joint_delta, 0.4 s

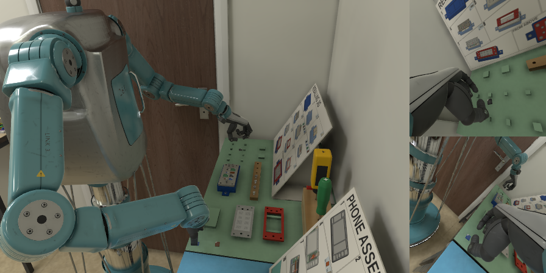R joints 6 54 -39 106 78 -49 -59, 296 -225 28, 0 1 -100, 19 98 1, 7, tips 18 31 107, 18 63 108, 6 43 74. L joints 20 35 -39 94 5 -67 61, 483 279 45, 2 0 -100, -94 -34 -2, 11, tips 18 -28 107, 17 -66 108, 6 -43 74. Torso joints 459. Base. Camera 328 -820 624, 1 89 -45, 100 -4 -6

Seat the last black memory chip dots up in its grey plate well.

R500499500498500500499501t500500500i499500500m500500500 L505491489452486529524500t500500500i500500500m500500499
